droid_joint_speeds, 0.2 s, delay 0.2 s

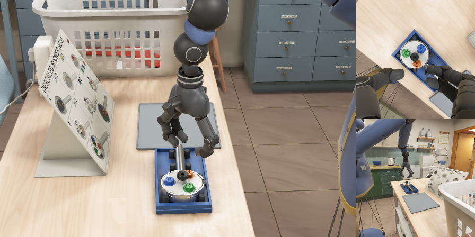R joints 123 8 -108 121 -63 22 -125, 541 122 134, 1 0 -100, 84 -54 1, 47, tips 0 -36 159, 15 34 160, -15 33 160. Torso joints 611. Base. Camera 291 1280 881, 20 -85 -49, -97 -23 0

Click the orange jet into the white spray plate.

[0.01, 0.00, 0.01, -0.01, 0.00, 0.01, 0.00, 0.70, 0.000, 0.000, 0.000, 0.000, 0.000, 0.000, 0.000, 0.000, 0.000, 0.000, 0.000, 0.000, 0.00]
